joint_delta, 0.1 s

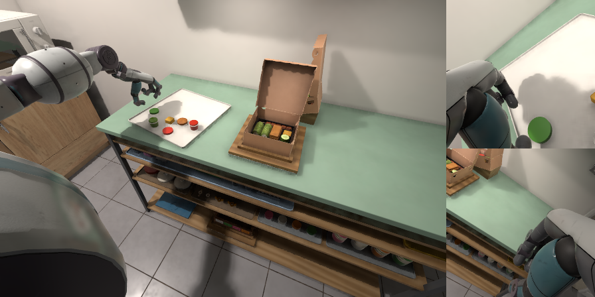R joints 149 81 -97 141 -96 70 -138, 521 -250 292, 1 0 -100, 93 38 1, 22, tips 21 36 153, 30 80 154, 6 79 154. L joints -6 76 40 76 93 -51 -20, 569 868 57, 3 -2 -100, -99 -11 -2, 31, tips 24 -23 135, 24 -93 136, 9 -54 92. Torso joints 365. Base. Head 44 44. Camera 216 57 539, 52 50 -69, 69 -72 0

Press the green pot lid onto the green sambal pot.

Rt500500500m500500500 L500497488505498512503501t500500500i500500500m500500500 B500500500 E500500
